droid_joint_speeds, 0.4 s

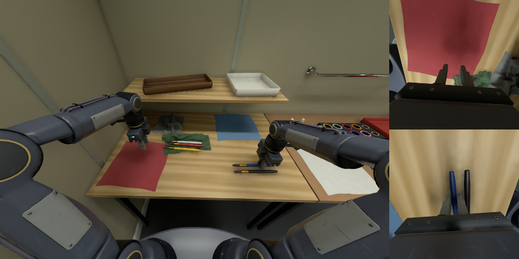R joints 1 11 -9 107 -21 60 -90, 399 -316 15, 0 0 -100, -100 0 0, 14. L joints -2 18 6 89 -22 77 -76, 459 233 91, 0 0 -100, 100 0 0, 30. Torso joints 309. Base. Head 0 42. Camera 56 0 550, 74 0 -67, 0 -100 0

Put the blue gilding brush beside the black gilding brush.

[0.00, 0.00, 0.00, 0.00, 0.01, 0.00, 0.00, 0.74, 0.00, 0.00, 0.00, 0.00, 0.00, 0.00, 0.00, 0.73, 0.000, 0.000, 0.000, 0.000, 0.00, 0.00]
